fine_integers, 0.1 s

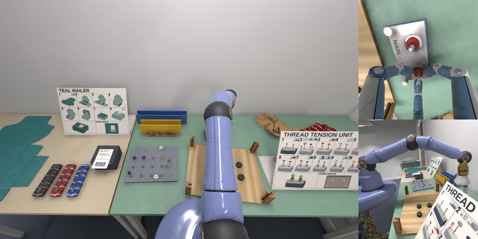R 578 -331 55, -1 0 -100, 54 -84 0, 23, tips 0 -20 133, 17 10 133, -16 9 133. Base. Camera 18 125 789, 69 -22 -69, -31 -95 0
57837,-33070,5549,-30148,-8780,138,2277,0,-2004,13281,1700,1008,13262,-1600,898,13277,0,0,0

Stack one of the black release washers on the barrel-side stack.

57851,-33082,5554,-30148,-8782,136,2643,0,-2151,13272,1869,1142,13264,-1827,1031,13281,-2,4,1
